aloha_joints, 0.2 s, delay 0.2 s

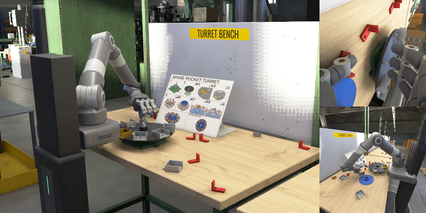R joints -47 51 -15 91 -60 110 114, 475 123 923, -26 -84 -48, -14 -46 88, 65, tips 0 -44 176, 30 43 178, 0 44 178, -30 44 178. Torso joints 726. Base. Camera -743 -1428 1450, 63 74 -23, 76 -65 -3
[-0.816, 0.883, -0.262, 1.582, -1.041, 1.928, 1.992, 0.42, 0.000, -0.044, 0.176, 0.030, 0.043, 0.178, 0.000, 0.044, 0.178, -0.030, 0.044, 0.178, 0.726, 0.000, 0.000, 0.000]

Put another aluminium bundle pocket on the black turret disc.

[-0.853, 0.913, -0.253, 1.507, -1.074, 1.936, 1.947, 0.48, 0.000, -0.053, 0.176, 0.030, 0.043, 0.178, 0.000, 0.043, 0.178, -0.030, 0.044, 0.178, 0.726, 0.000, 0.000, 0.000]
